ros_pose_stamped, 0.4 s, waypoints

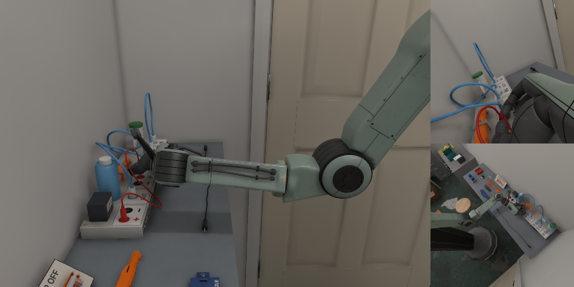R 751 172 60, 86 6 -51, 8 -100 2, 0, tips 23 42 128, 25 68 130, 8 54 76, -14 52 67. Base. Camera 106 768 467, 51 -77 -37, -84 -55 0
pose: {position: {x: 0.7510, y: 0.1722, z: 0.0597}, orientation: {x: -0.868, y: -0.041, z: -0.495, w: 0.011}}
gripper: {position: 0.0000}
thumb: {thumb_x: 0.0227, thumb_y: 0.0422, thumb_z: 0.1282}
index: {index_x: 0.0249, index_y: 0.0682, index_z: 0.1303}
middle: {middle_x: 0.0084, middle_y: 0.0542, middle_z: 0.0756}
ring: {ring_x: -0.0136, ring_y: 0.0518, ring_z: 0.0674}
base: {forward: 0.0000, left: 0.0000, turn_left: 0.000}

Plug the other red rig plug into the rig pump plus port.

pose: {position: {x: 0.7510, y: 0.1727, z: 0.0559}, orientation: {x: -0.866, y: -0.041, z: -0.498, w: 0.011}}
gripper: {position: 0.0005}
thumb: {thumb_x: 0.0236, thumb_y: 0.0502, thumb_z: 0.1243}
index: {index_x: 0.0259, index_y: 0.0602, index_z: 0.1253}
middle: {middle_x: 0.0084, middle_y: 0.0540, middle_z: 0.0752}
ring: {ring_x: -0.0136, ring_y: 0.0517, ring_z: 0.0675}
